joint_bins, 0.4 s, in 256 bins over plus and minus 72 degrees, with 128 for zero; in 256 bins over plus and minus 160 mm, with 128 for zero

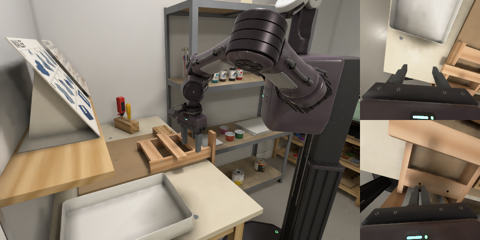R joints 105 25 -114 106 -70 8 109, 434 -84 119, -1 -1 -100, 87 -50 0, 6. L joints 131 46 -125 123 -72 21 32, 407 196 218, 0 -1 -100, 77 -64 0, 66. Torso joints 739. Base. Camera 294 861 574, 21 -91 -36, -97 -22 -1

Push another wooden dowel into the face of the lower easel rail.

124 126 126 124 130 125 127 0 128 128 128 128 128 128 128 154 128 128 128 128
